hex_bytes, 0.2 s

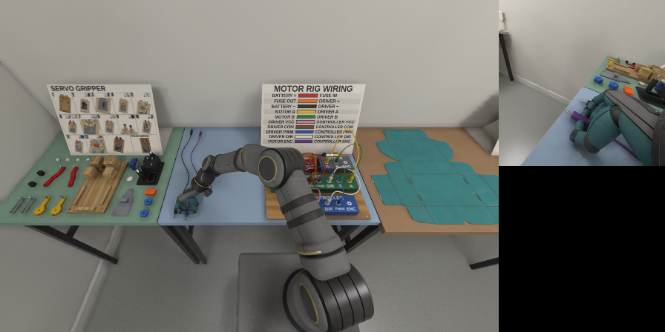R -229 704 321, 1 86 -52, -100 0 -2, 0, tips 16 31 88, 15 51 89, 5 37 59. Base. Head 0 52. Camera 701, 0 79 62, 100 0 0

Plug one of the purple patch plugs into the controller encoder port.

8597FF76C800800800FFF8017F97FD80480F8068008007F1800800800800800
